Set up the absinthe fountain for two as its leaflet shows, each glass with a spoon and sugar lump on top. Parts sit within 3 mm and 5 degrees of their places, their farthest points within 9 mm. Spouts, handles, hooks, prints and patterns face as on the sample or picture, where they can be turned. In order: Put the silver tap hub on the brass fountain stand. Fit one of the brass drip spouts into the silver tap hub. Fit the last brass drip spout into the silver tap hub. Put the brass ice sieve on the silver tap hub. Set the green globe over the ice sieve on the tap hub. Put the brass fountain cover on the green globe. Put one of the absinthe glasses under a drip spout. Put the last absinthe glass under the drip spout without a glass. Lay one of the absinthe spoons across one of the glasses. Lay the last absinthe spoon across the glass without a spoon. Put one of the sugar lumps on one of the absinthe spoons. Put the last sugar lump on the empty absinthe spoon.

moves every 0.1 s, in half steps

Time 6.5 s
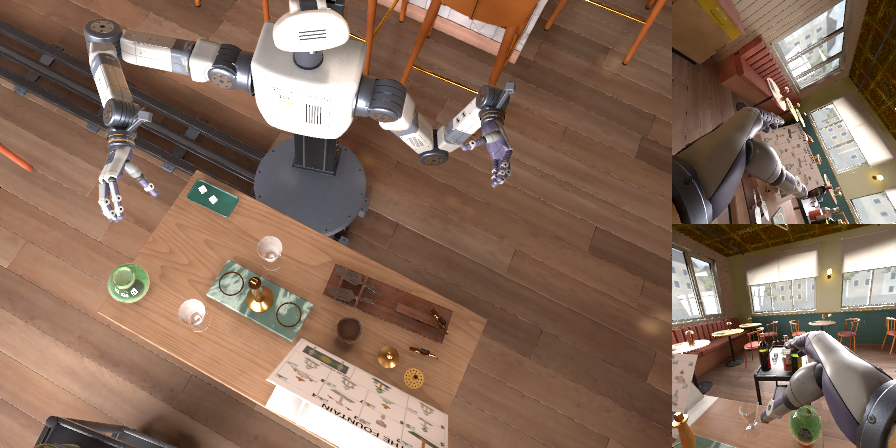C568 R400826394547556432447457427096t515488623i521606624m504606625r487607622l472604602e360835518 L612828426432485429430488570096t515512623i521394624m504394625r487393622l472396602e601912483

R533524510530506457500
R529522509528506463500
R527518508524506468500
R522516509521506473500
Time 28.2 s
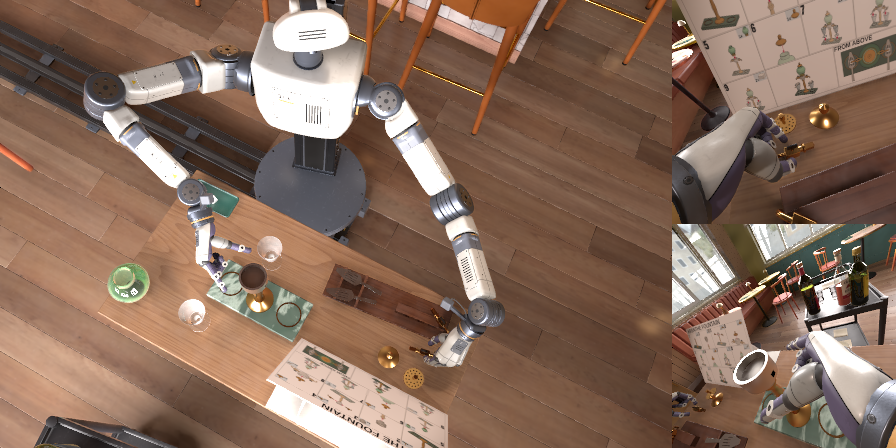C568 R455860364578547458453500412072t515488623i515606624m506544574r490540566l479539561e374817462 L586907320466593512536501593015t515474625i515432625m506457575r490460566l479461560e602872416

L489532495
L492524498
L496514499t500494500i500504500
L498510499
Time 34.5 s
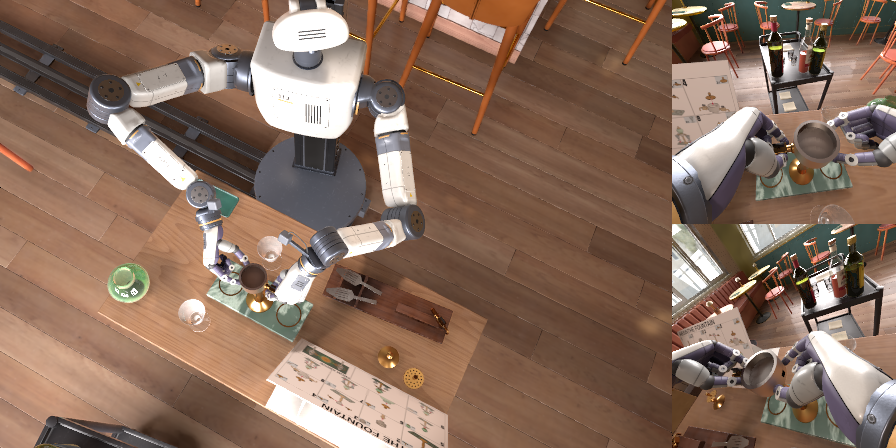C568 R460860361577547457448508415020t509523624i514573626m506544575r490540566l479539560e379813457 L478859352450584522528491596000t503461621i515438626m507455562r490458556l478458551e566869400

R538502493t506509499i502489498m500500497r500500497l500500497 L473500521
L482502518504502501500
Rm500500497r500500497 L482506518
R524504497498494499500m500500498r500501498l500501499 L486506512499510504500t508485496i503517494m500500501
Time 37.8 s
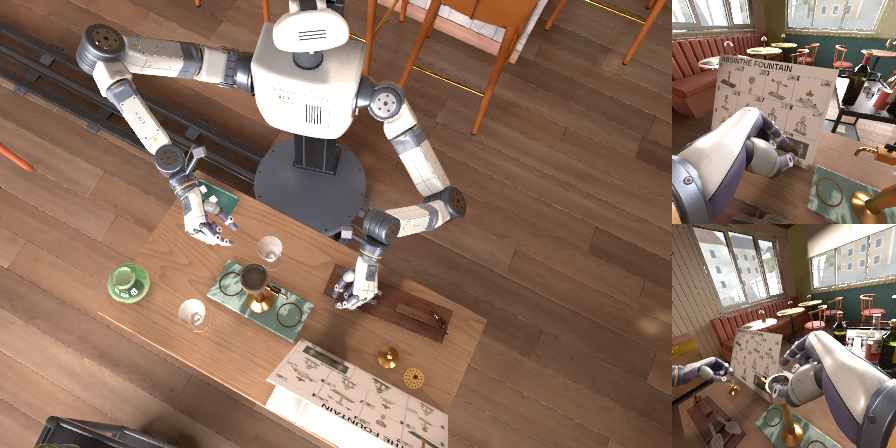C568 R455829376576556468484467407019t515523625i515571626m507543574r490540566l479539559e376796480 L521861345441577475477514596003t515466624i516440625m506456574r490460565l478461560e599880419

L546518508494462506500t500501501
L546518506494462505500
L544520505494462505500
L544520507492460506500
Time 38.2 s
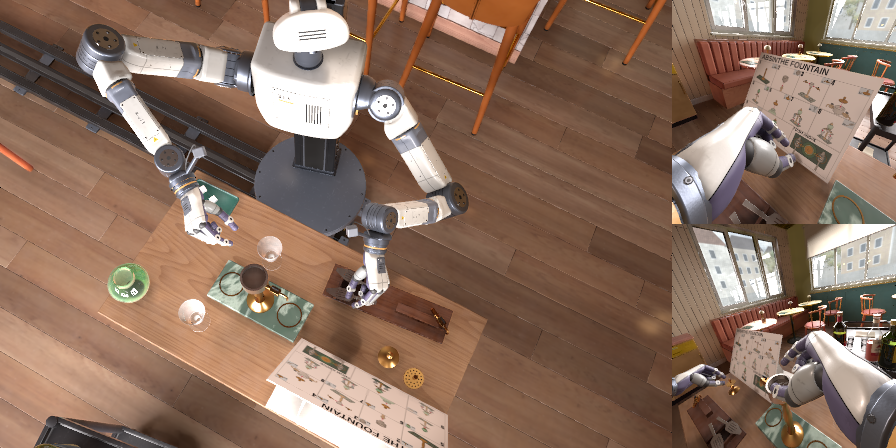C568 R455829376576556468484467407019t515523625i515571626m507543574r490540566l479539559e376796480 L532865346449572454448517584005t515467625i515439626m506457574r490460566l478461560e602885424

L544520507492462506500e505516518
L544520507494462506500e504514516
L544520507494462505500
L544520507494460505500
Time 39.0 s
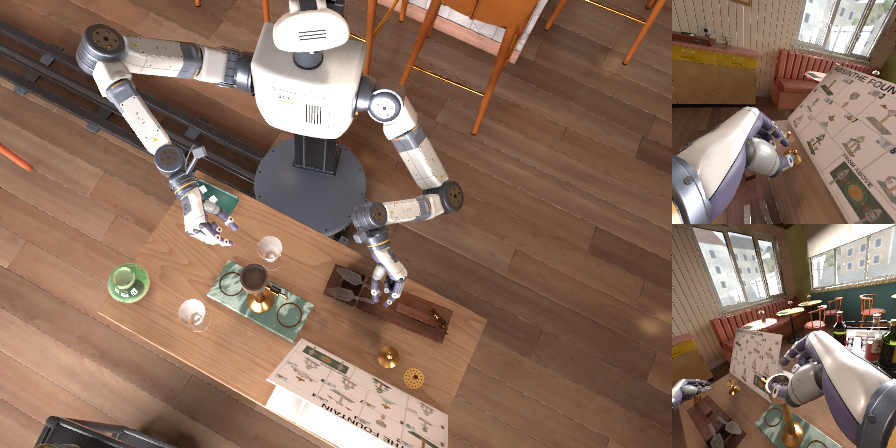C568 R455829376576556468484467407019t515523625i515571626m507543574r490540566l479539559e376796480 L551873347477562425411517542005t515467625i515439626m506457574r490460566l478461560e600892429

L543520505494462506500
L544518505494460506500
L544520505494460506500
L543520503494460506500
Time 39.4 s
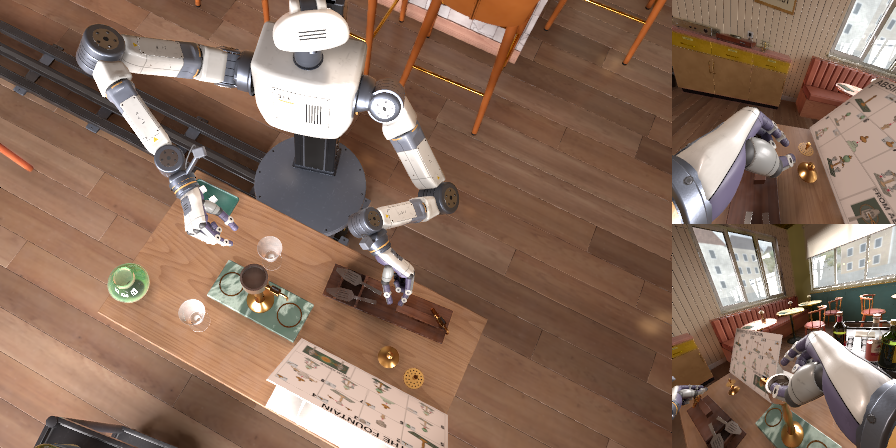C568 R455829376576556468484467407019t515523625i515571626m507543574r490540566l479539559e376796480 L560876348493559419403514519005t515467625i515439626m506457574r490460566l478461560e597895430

L543518503492462506500
L543518503493462504500e466528502
L543518503494460505500e455536505
L541520502494460506500e444540506
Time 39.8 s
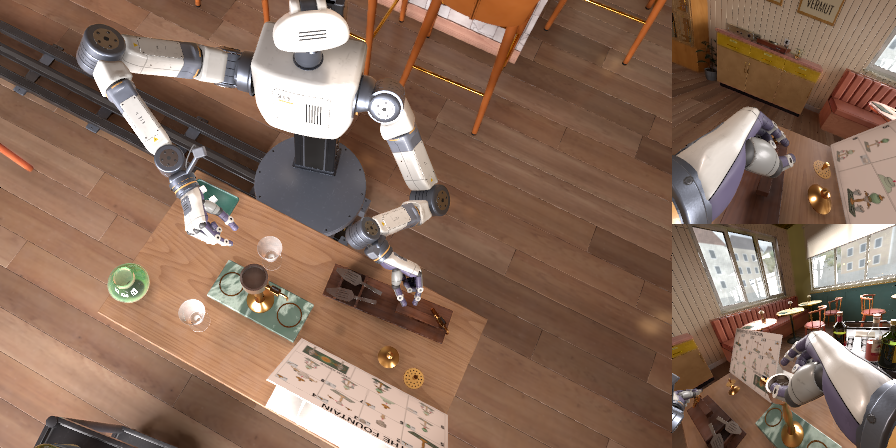C568 R455829376576556468484467407019t515523625i515571626m507543574r490540566l479539559e376796480 L571880349516554418401510487005t515467625i515439626m506456574r490460566l478461560e591901431

L543518503494460506500e439538507
L543520503494462506500e439534507
L544518501492462506500e443526503
L542522498493462504500e446520500
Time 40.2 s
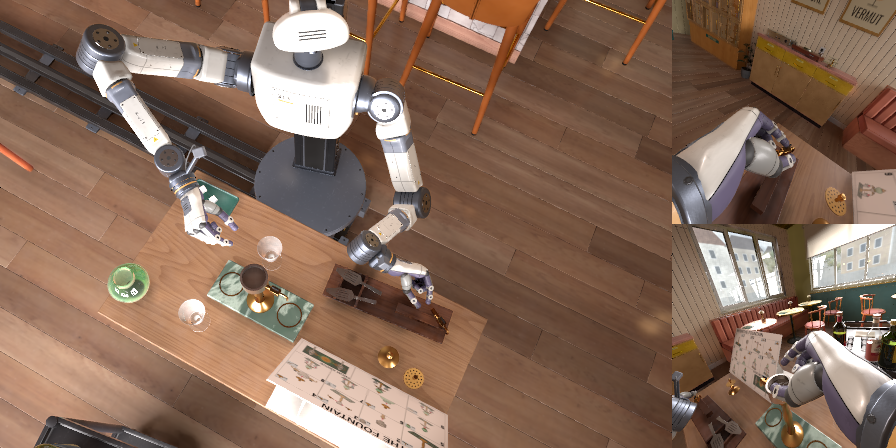C568 R455829376576556468484467407019t515523625i515571626m507543574r490540566l479539559e376796480 L581884349535552422408504461005t515467625i515439626m506456574r490460566l478461560e579907432

L543536490494468505500e443520501
L540546479497476503500e444520506
L530546478498486501500e451516508
L518534482e462512509
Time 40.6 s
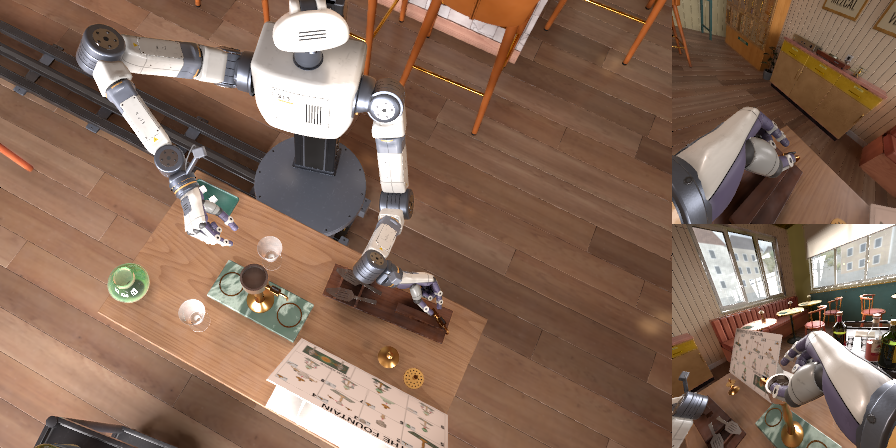C568 R455829376576556468484467407019t515523625i515571626m507543574r490540566l479539559e376796480 L589892346548551428417501445005t515467625i515439626m506456574r490460566l478461560e568911433

L507520490e477508506
hold
hold
hold
hold
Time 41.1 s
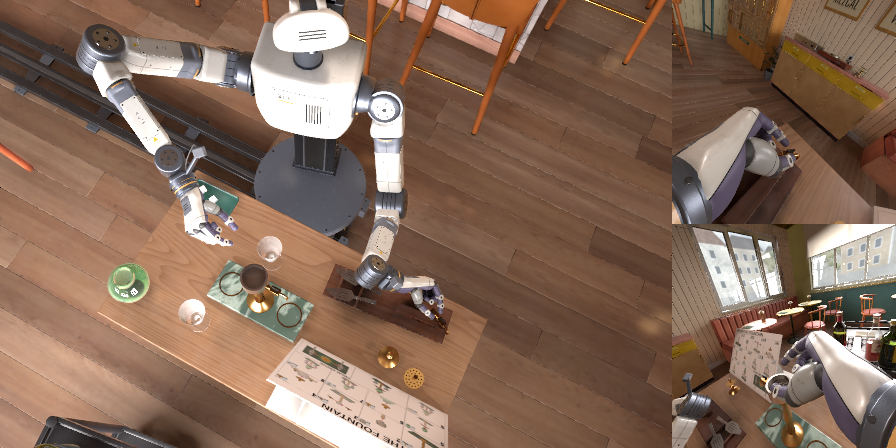C568 R455829376576556468484467407019t515523625i515571626m507543574r490540566l479539559e376796480 L590895345548550428417500445005t515467625i515439626m506456574r490460566l478461560e565912434

Rt500501500i500499500 L509506499
Rt500505499i500494499 L518516497e493508510
Rt500503500i500496500 L523526494e484510512
Rt500504499i500496499 L519530491e486508510
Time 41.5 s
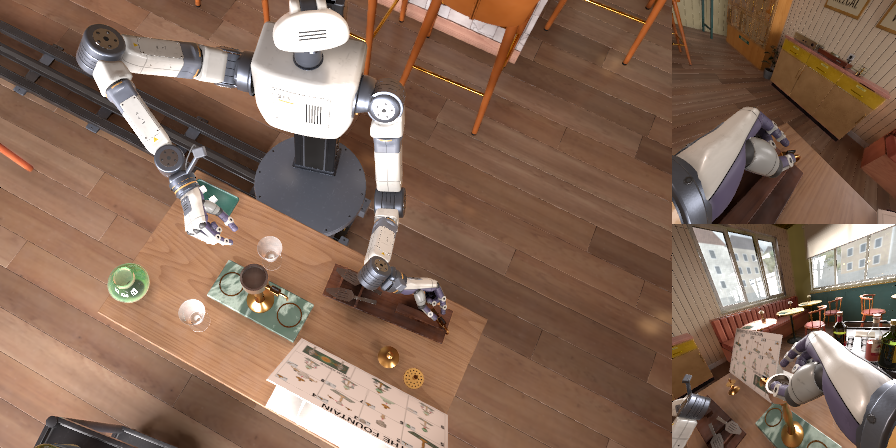C568 R455829376576556468484467407014t515527624i515567625m507543574r490540566l479539559e376796480 L593897344548551428417500445005t515467625i515439626m506456574r490460566l478461560e564913435

Rt500499500i500501500 L516522490
Rt500499500i500501500 L509516492t500494500i501506500
L504510495
L503506497t500494500i501506500
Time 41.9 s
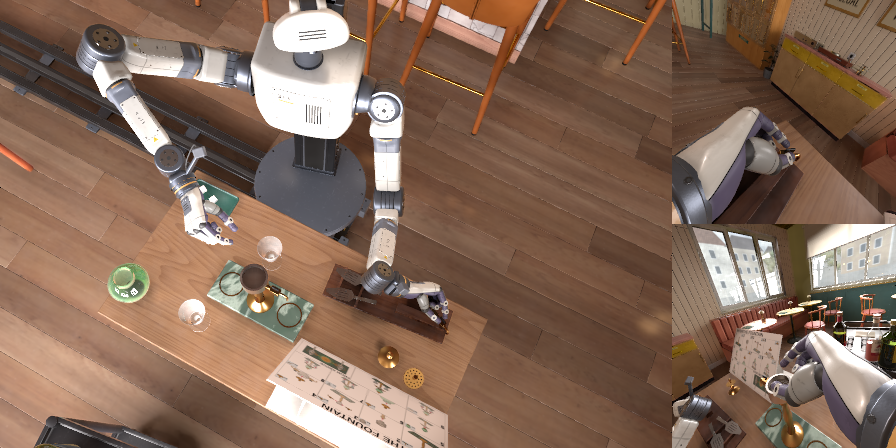C568 R455829376576556468484467407014t515526624i515567625m507544574r490540566l479539559e376796480 L595901343548550428417500445000t515463625i516443626m506457574r490460566l478461560e564914436

L501504498t500494500i500506500
Lt500498499i500504499
Lt501494498i501506498m500500499r500500499l501500499
Lt501490496i502510496m500500497r500500497l501500497
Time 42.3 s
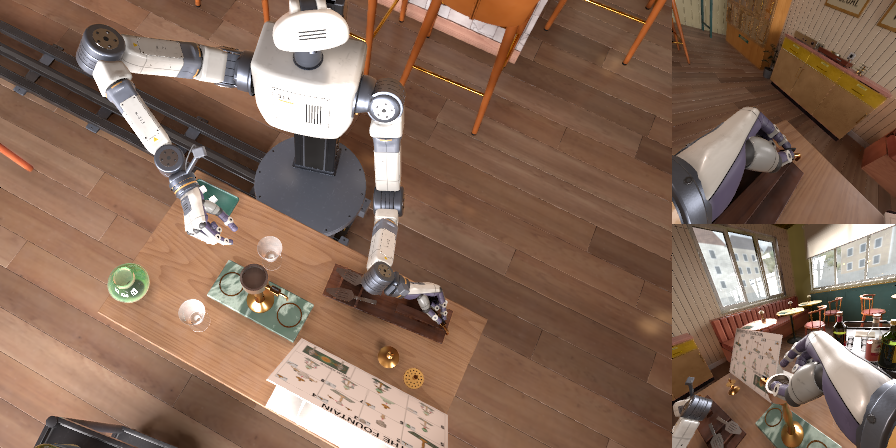C568 R455829376576556468484467407014t515526624i515568625m507544574r490540566l479539559e376796480 L595902342548550428417500445000t515461625i516446626m506456574r490460565l479461559e564914436

hold
Lt500489496i501510496m500500497r500500497l501500497
Lm500500497r500500497l501500497
L500490500m500500497
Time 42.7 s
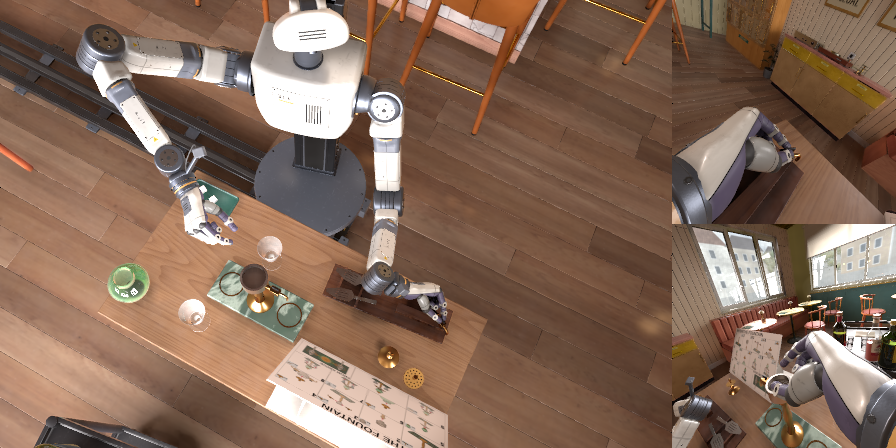C568 R455829376576556468484467407014t515526624i515568625m507544574r490540566l479539559e376796480 L595902342548550428417500445000t515460624i516446625m506456570r490460562l479461556e564914436

L500476500i502511496m500500497r500500497l500500498
L491456501498506499500m500500497l500500498
L477438508497514497500t502490497m500500497r500499497l500500498
L460434513497524497500
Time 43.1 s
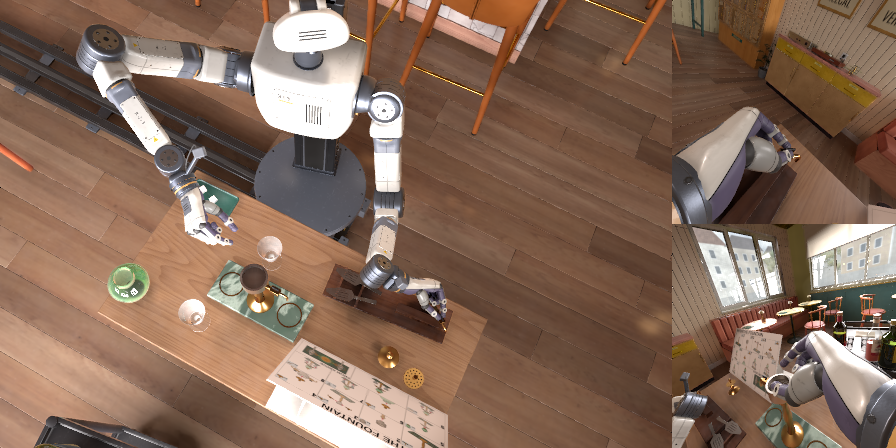C568 R455829376576556468484467407014t515526624i515568625m507544574r490540566l479539559e376796480 L592892343544549425413501450000t514460624i516446626m506456566r490459558l479461553e564913435

L447444517495532496500m500500497l500499499e511510518
L438452519495538494500e515512526
L438456519494538494500m500499498r499499499l500499499e513512525
L438456517494538494500e511510520
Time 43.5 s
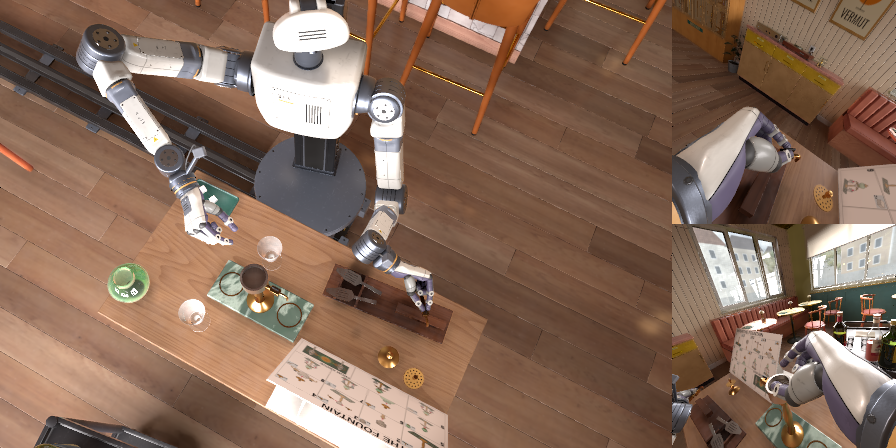C568 R455829376576556468484467407014t515526624i515568625m507544574r490540566l479539559e376796480 L580883346527546415404502471000t514460624i516446626m506456563r490459557l479460552e566915439

L437458516495538494500e511508518
L438456517495540494500r500499499l500499499e510504514
L438456517495540496500e512502510
L438456517493540496500e511500504
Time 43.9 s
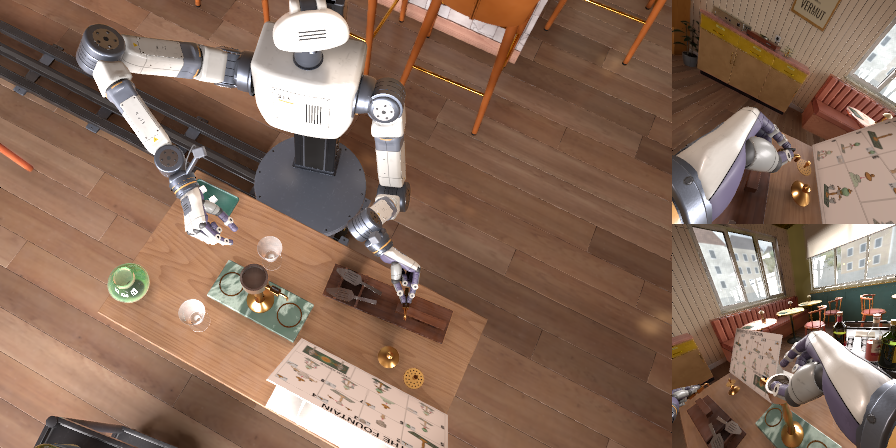C568 R455829376576556468484467407014t515526624i515568625m507544574r490540566l479539559e376796480 L565873350501541409400505502000t514460624i516446626m506455563r490458556l478459551e568916442

L437456516493538496500e513498500
L439456515495538494500
L437454514495540494500
L437456516495538496500
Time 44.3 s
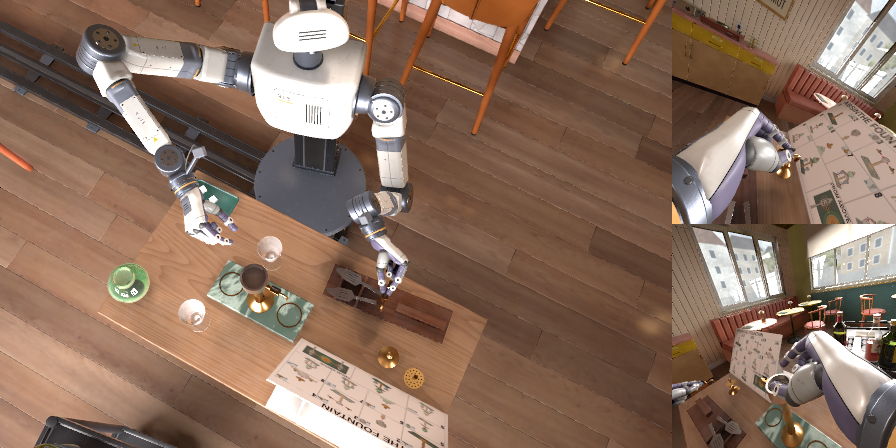C568 R455829376576556468484467407014t515526624i515568625m507544574r490540566l479539559e376796480 L551864353478539411405510528000t514460624i516446625m506455563r490457556l478459551e570915441

L437458516493538496500e508490488
L435460516494540494500e513488485
L435462514495540494500e512488483
L433464513495540496500e506488481
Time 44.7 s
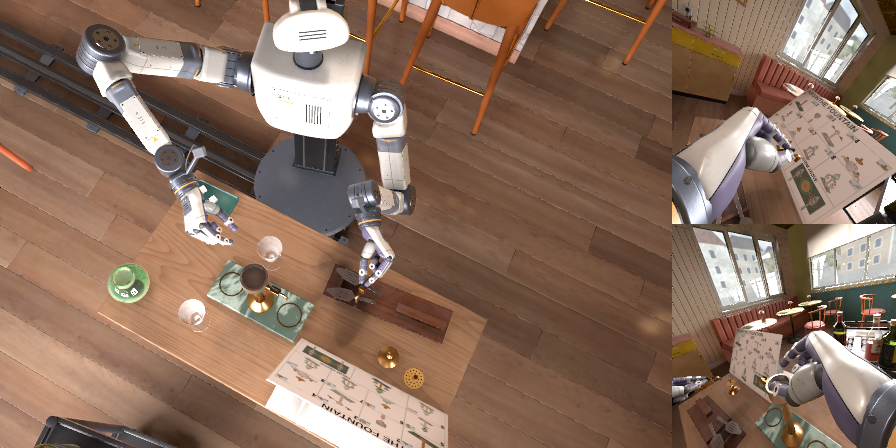C568 R455829376576556468484467407014t515526624i515568625m507544574r490540566l479539559e376796480 L539856356458537417414514550000t514460624i516446625m506455563r490457556l478459551e571913437

L433466515495540496500e505486478
L431468514495540494500e503486478
L433468515495538494500e501484477
L431470514495538496500e501484477
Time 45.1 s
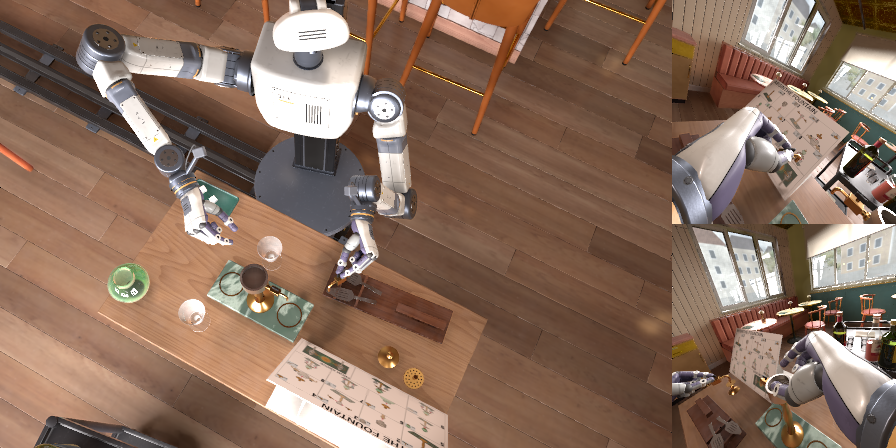C568 R455829376576556468484467407014t515526624i515568625m507544574r490540566l479539559e376796480 L522849360436536432434519573000t514460624i516446625m506455563r490457556l478459551e571910433

L429472514495538496500e501484475
L427474513493540496500e497482474
L427476513493540496500
L427476513495540494500
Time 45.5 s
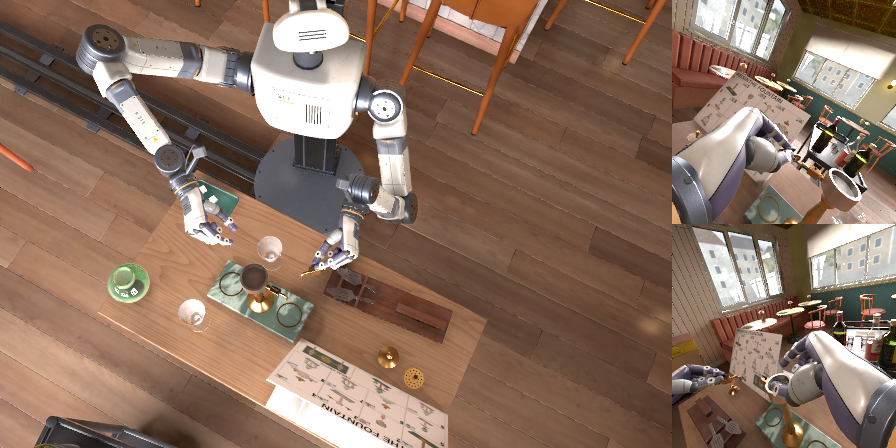C568 R455829376576556468484467407014t515526624i515568625m507544574r490540566l479539559e376796480 L506844363421536451457525587000t514460624i516446625m506455563r490457556l478459551e571907427

L425476513495540494500
L427476513495538496500t503489496i502510496
L427476513495538496500
L424476515495540494500
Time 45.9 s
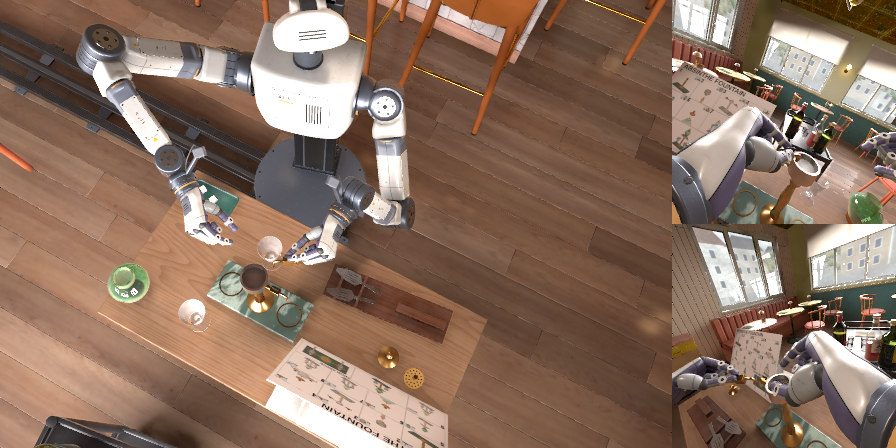C568 R455829376576556468484467407014t515526624i515568625m507544574r490540566l479539559e376796480 L490839367411538473483529594000t515460624i517446625m506455563r490457556l478459551e567902421

L425476513495540494500
L428478511495536496500
L434478511495532496500
L447482511495528496500
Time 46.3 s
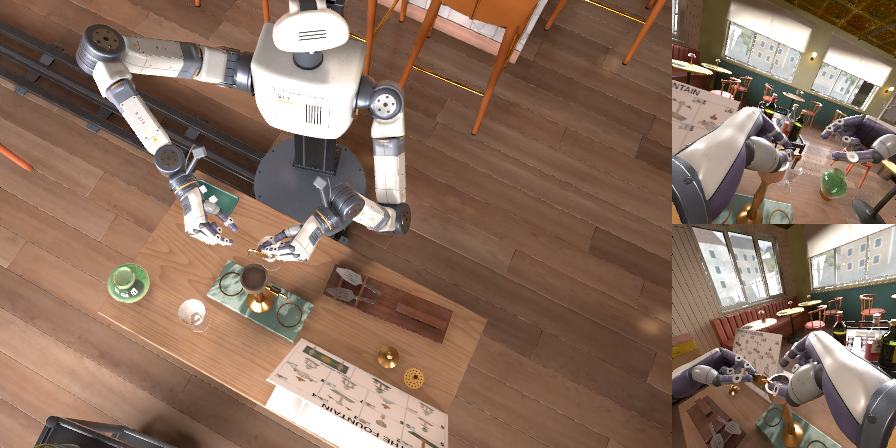C568 R455829376576556468484467407014t515526624i515568625m507544574r490540566l479539559e376796480 L476835370409540494508532594000t515460624i517446625m506455563r490457556l478459551e563896414

L462486507496520499500
L478494504498512499500
hold
hold
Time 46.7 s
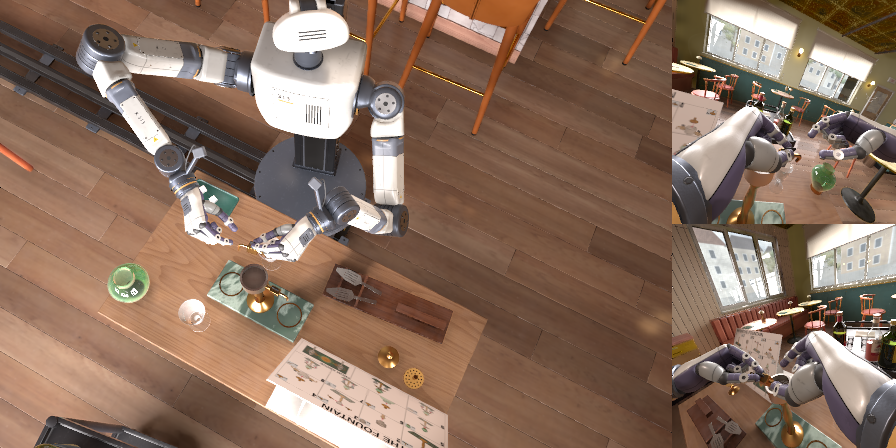C568 R455829376576556468484467407014t515526624i515568625m507544574r490540566l479539559e376796480 L472833371409541501516533593000t515460624i517446625m506455563r490457556l478459551e560893412

hold
R509506499498506499500
R520514496496510499500
R532524491496514499500e493536462
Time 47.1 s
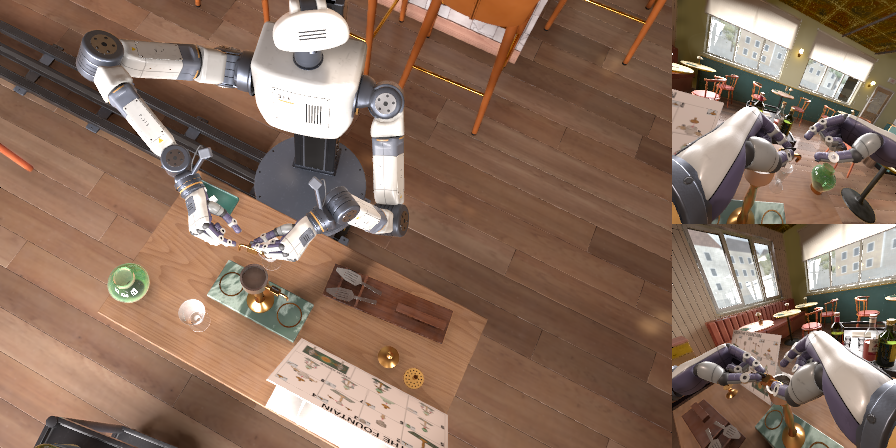C568 R457830375575555464481466408014t515526624i515568625m507544574r490540566l479539559e375799478 L472833372409541501516533593000t515460624i517446625m506455563r490457556l478459551e561893412

R541530488496516499500e503534451 Le505496497
R544528486496512499500e508528448
R536524486496508499500e510522453
R525518487
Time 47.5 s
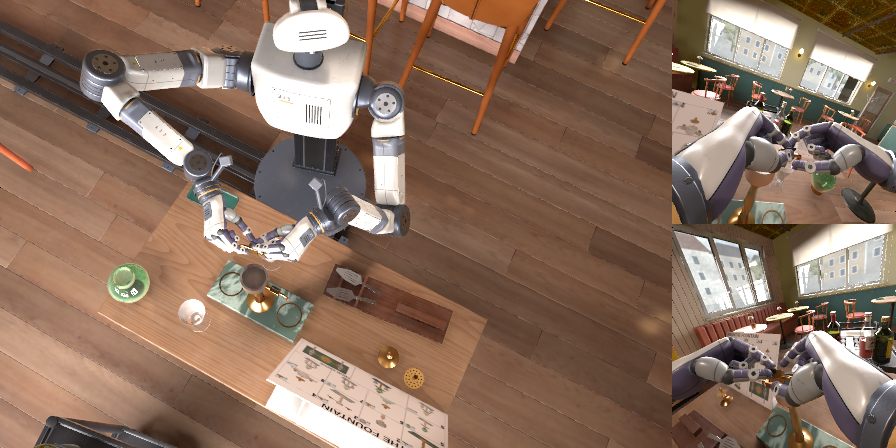C568 R466836372572554456473464411014t515526624i515568625m507544574r490540566l479539559e376805468 L472833371409541501516533593000t515460624i517446625m506455563r490457556l478459551e561893412

R517514491t500504500i500496500
R510508495
R507504496t500504500i500495500
Rt500504500i500495500
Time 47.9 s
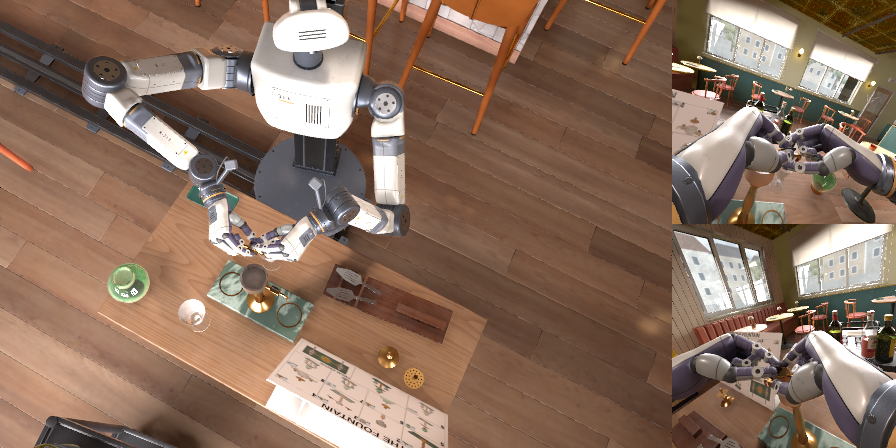C568 R468838371572554456473464411008t515530624i515563625m507544574r490540566l479539559e377806464 L472833371409541501516533593000t515460624i517446625m506455563r490457556l478459551e561893412

Ri500495500
Rt500503500i501495500
Rt500503499i501496499
Rt501510497i502490496m500500498r500501498l500500498
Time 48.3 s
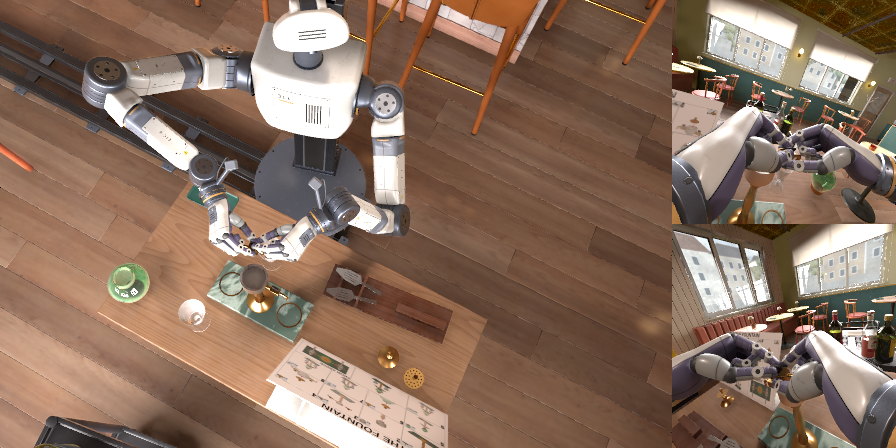C568 R468838370572554456473464411005t515532624i516560626m507544574r490540566l479539559e377806464 L472833371409541501516533593000t516460624i517446625m506455563r490457556l478459551e561893412

Rt502517494i503484493m500500497r500500497
Rt502517494i503483493m500500497l501500497
Rt501517494m500500497r500500497 Lt501495498i500505498
Ri502483494m500500497r500500497l501501498 Lt499500500i499500500
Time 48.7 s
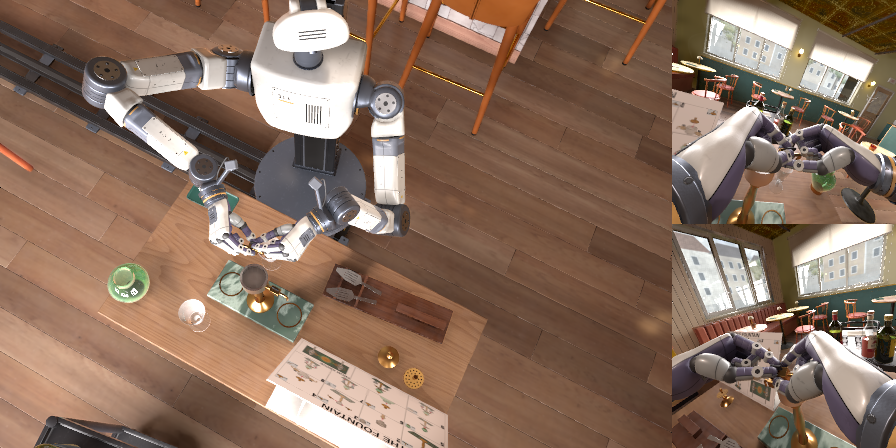C568 R468838370572554456473464411004t515533624i517560625m507544570r490540562l479539556e377806464 L472833371409541501516533593000t515461624i517446625m506455563r490457556l478459551e561893412

Rm500500497r500500497l500500498 Lt500502500i500498500
Rt502516495m500500497r500500497l500500498 Lt500504500i500496500
Lt501506500i500494500m500500502r500501502l500501501
Rm500500497r500501497l500501498 Lt500505500m500500504r500503503l501502505
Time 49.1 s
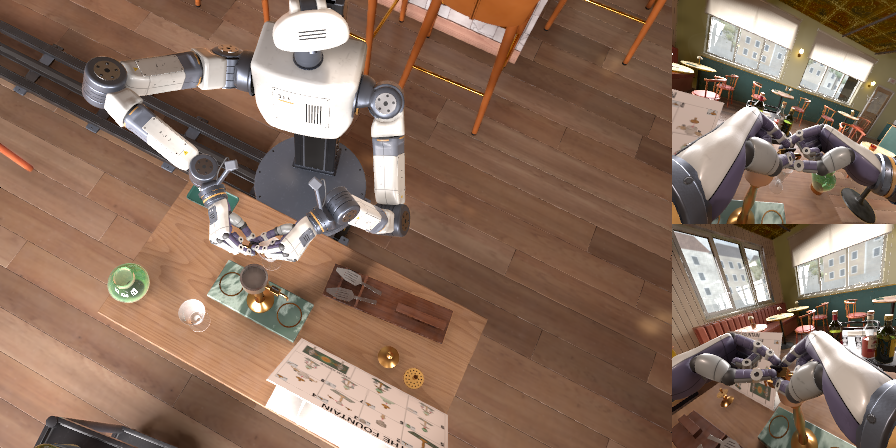C568 R468838370572554456473464411004t515533624i516560625m507544567r490540559l479539554e377806464 L472833371409541501516533593002t516466624i517441625m506455564r490458557l478459551e561893412

Li499497500m500501504r500502506l501502505
R500500500t503517494m500500497l500501498 Lm500501507r500501504l501502504
L506496500m500500504r500500503l500500504
Rm500501498r499501499l500501499 L519490500m500499504r500500502
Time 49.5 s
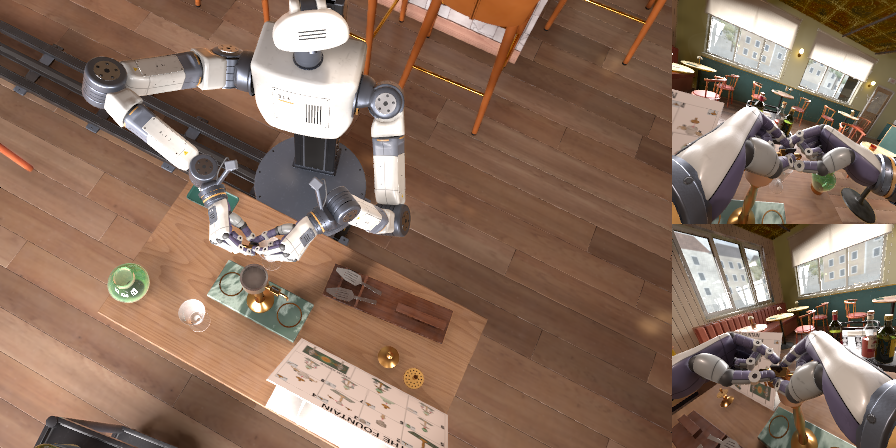C568 R468838370572554456473464411004t515533624i516560625m507544564r490541557l479541552e377806464 L473833371409541501516533593005t515467624i516439625m506456571r490460562l478461557e562893412

L540488493502502501500m500500502r500500502l500499503
L560492483506506500500m500500502r500500502l501500502
R491500501502502499500r500502499 L563512465513512500500m500500502r500500502
R475500501507504496500 L552540445520518502500m500500502r500500502
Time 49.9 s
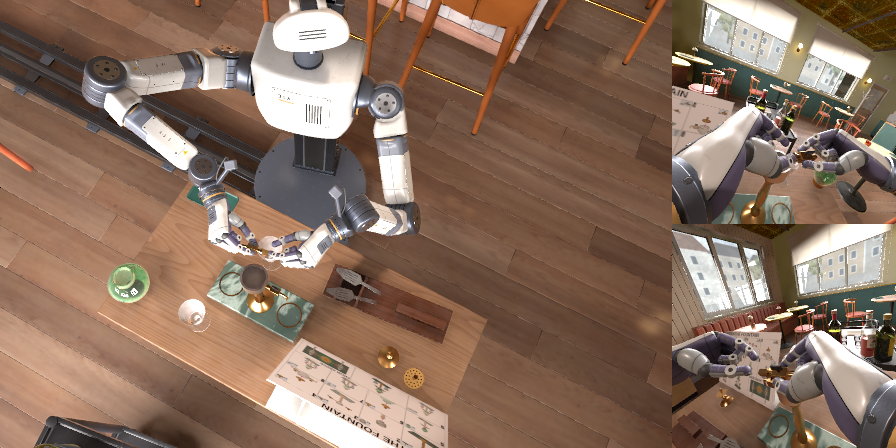C568 R467838371572554456472465411004t515533624i516560625m507545563r490542556l478541551e377806465 L484833367409541509521527594005t515467624i516439625m507456573r490460565l479461560e569891412

R450506499512506493500 L538564430525524501500
R427518499520510489500 L528576423527526502500
R417540498527514487500 L523576423527524502500
R421566499529516486500 L518578426527524502500
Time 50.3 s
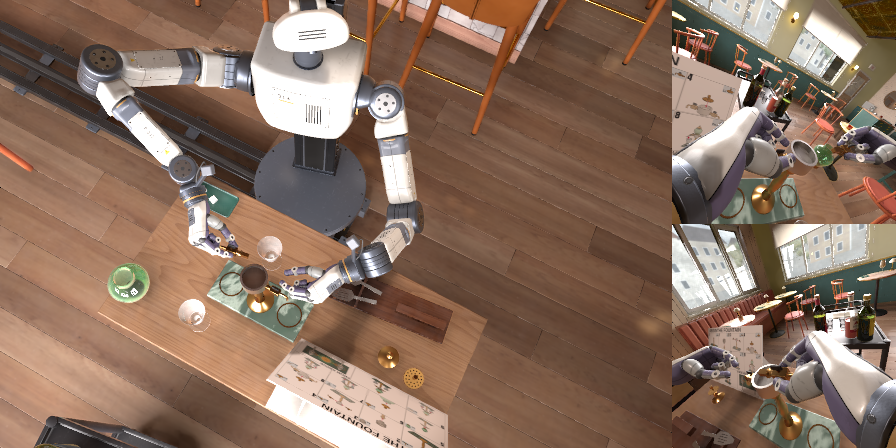C568 R452844371573554458462481409004t515533624i516560625m507545563r490543556l478541551e374805472 L489848352412535532537510592005t515467624i516439625m507456574r490460566l479461560e572891413

R439584496527516487500 L502572444521522500500
R459588492526514489500 L477564472516516501500
R485566487519510491500 L461544497509508499500
R511536485510506495500 L464528510
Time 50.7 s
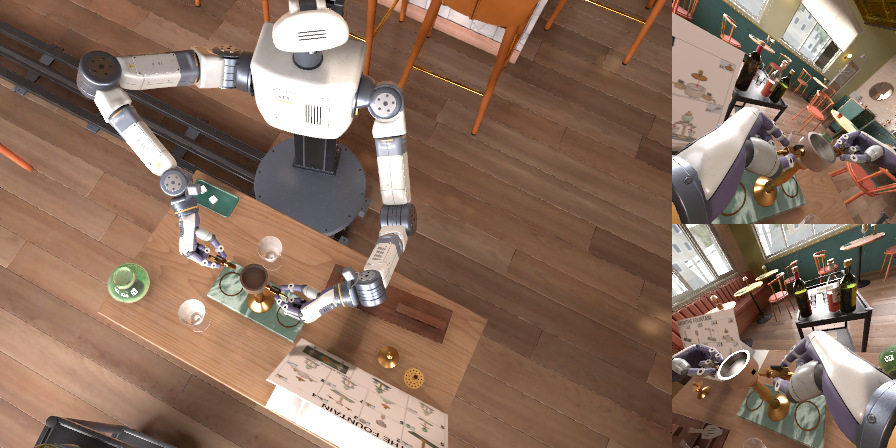C568 R445859369574555461454499411004t515533624i516560625m507545563r490543556l478541551e372809472 L485859348416532544547501588006t515469625i516439626m507456574r490460566l479461560e567890411

R522510488t504517494 L476512511500500500500
R514500494
Lt500498500
hold
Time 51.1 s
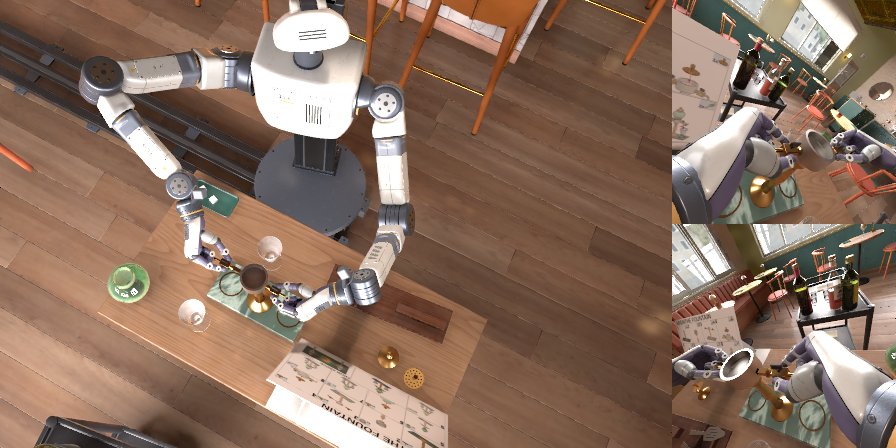C568 R448859367574555461453499412004t516533624i516560625m507545563r490543556l478541551e373810468 L483860349416531544547501588006t515469625i516438626m507456574r490460566l479461560e565892412

hold
hold
Lm499501500
R498500499 L498500501t500497499
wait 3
R501500498501498502500 L494502505501500498500t501492498i501507498l500500499
R504500495503498505500 L492502506t502486496i502513496m501500497r500500497l500500497
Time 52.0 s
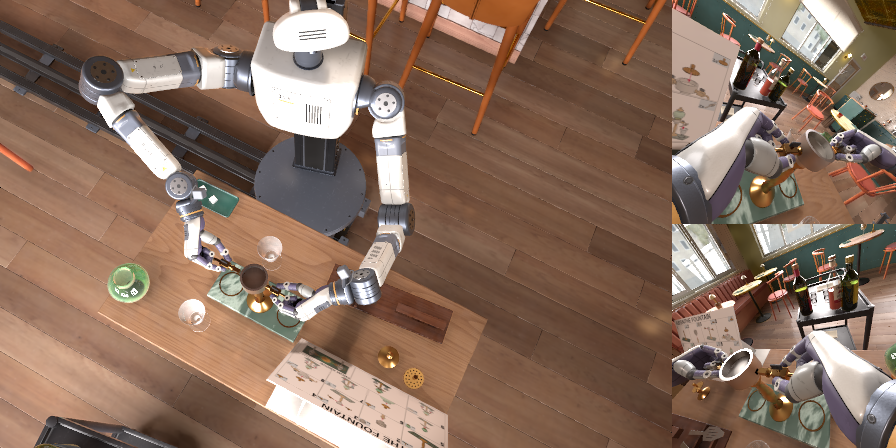C568 R448860367574555461453499412004t516533624i516560625m507545563r490543556l478541551e374809468 L483860349416531544546501589006t515468624i516439626m506457574r490460566l479461560e566892412

R508498494503498505500 L493502504t502480493i503518493
R510500495 Lm500500497r500500497l501500497
R509502497 L491500503m500500497r500500497l501499497
R507502496 Lm500500497
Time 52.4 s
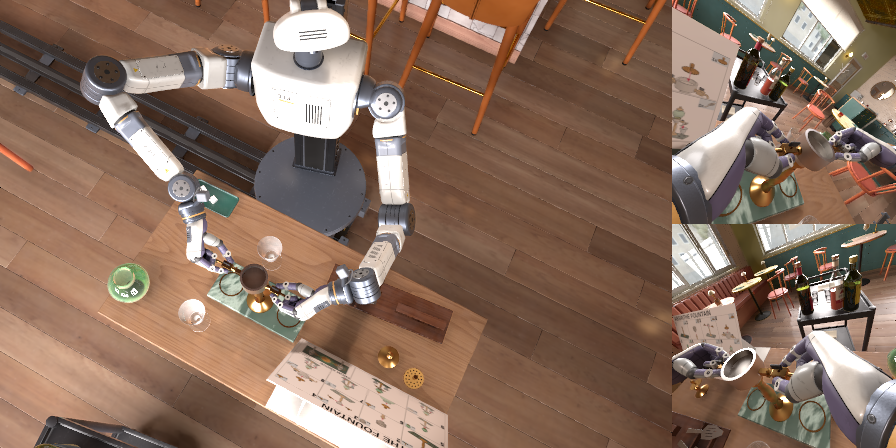C568 R450860366572558462454499411004t516533624i516560625m507545563r490543556l478541551e376807466 L483861349416532544546501589003t515467624i516441625m506456570r490460562l479461556e565892412

R509500497 Lm500500497r500500497l500500498
R510500495 Lm500500497r500499497l500500498
R509500497
Lm500500497r500499498l500499498
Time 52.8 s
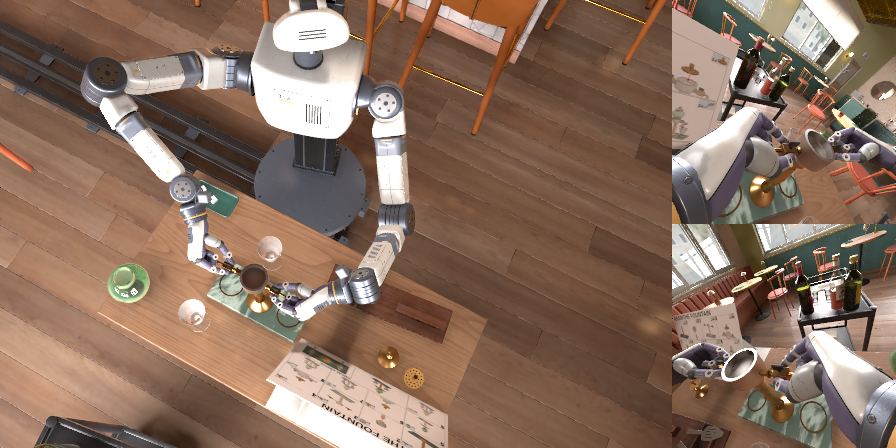C568 R450860365572558462454499411004t515534624i516560625m507545563r490543556l478541551e376807465 L483861349416532544546501589003t514467624i516440625m506456567r490460559l479460554e565892412

hold
L492502506
Lm500499498r499499499l500499499
hold
R509498499502500499500t505525490i504474488 L490502505502502501500t504473489i505526488r500499499
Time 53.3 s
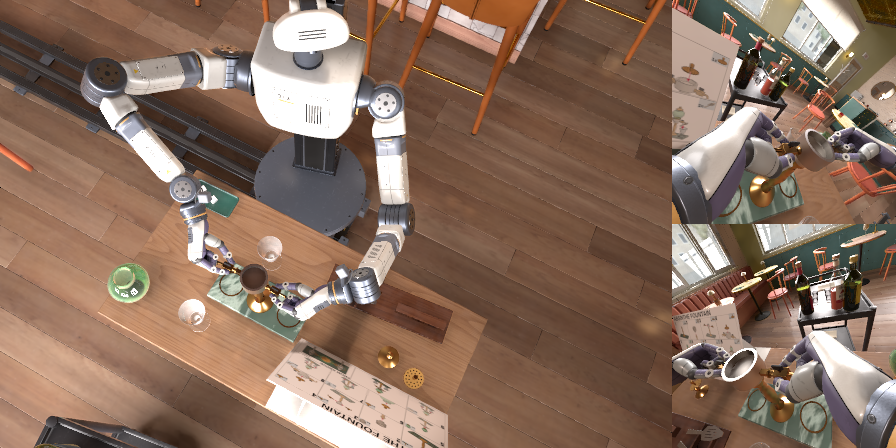C568 R450860365572558462454499411004t515534624i516560625m507545563r490543556l478541551e376807465 L483861349416532543546501589004t515466624i516440625m507455563r490459557l478459552e566892412

R511498499506504500500t506531486i506469484 L487502509502502499500t505468485i506531484r500498499
R515498498509508499500t507532485i506468483 L486500512502500499500t505467485i506531484
R521500498509508499500i505467483 L483500514502500499500
R528500496507504496500 L481500515
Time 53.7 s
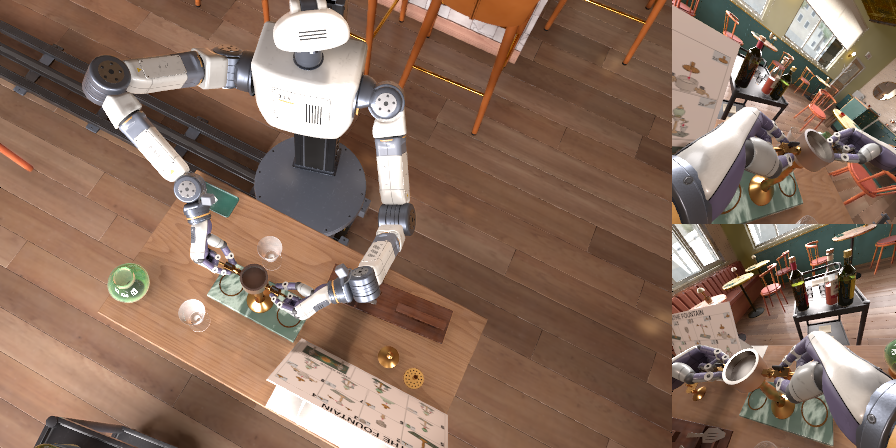C568 R452860365571559462449505414003t514534623i516560625m507545563r490543556l478541551e379803464 L482860349416532543545499589003t514465624i516440625m507455563r490457556l478458551e566892412

R531500495505502497500e515500477 L479502514502502499500
R531502493e514506475 L478502516
R532504491503500497500e519504472 L476502518
R533504489506502495500t505531486e521500471 L473500519502502499500
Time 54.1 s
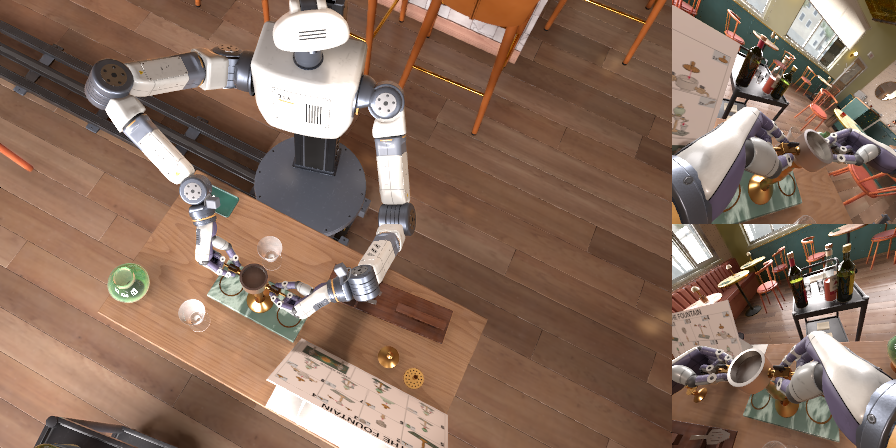C568 R455860364571559461447508416002t512535623i516560625m507545563r490543556l478541551e381803461 L482860350416532543544498590003t513465623i516440625m507455563r490457556l478458551e566892412

R538504486507504496500e522500469 L468500522
R537502488507502496500e519504472 L466502523504504499500
R531500495e510508480 L468504522502504501500
Re505512483
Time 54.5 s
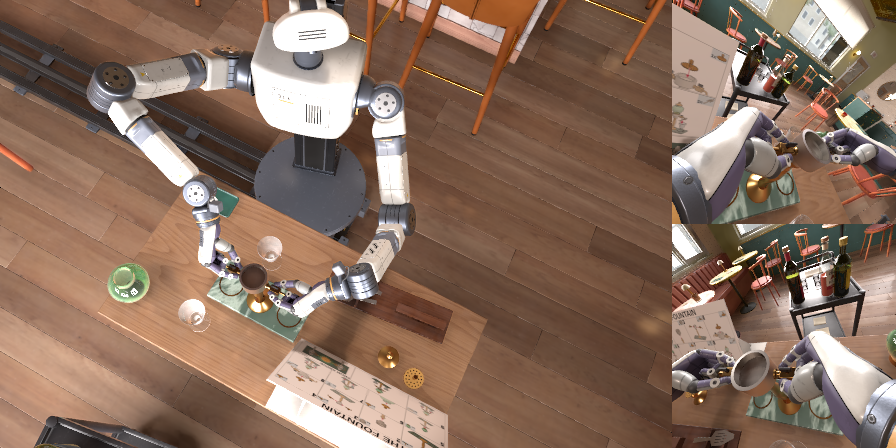C568 R456860363570560462444512418001t506536622i516560625m507545563r490543556l478541551e383803459 L481860351416532543544496590002t511465623i516440625m507455563r490457556l478458551e566891411

R528504498
R523504499496494499500t506515495i503482493 L476504516t504483494i503517494
R513504500491490501500t500499500i500499500 L483504509499506502500t500501500i500501500
R503504503486486504500t500498500i500502500 L489504503497506503500t500502500i500498500
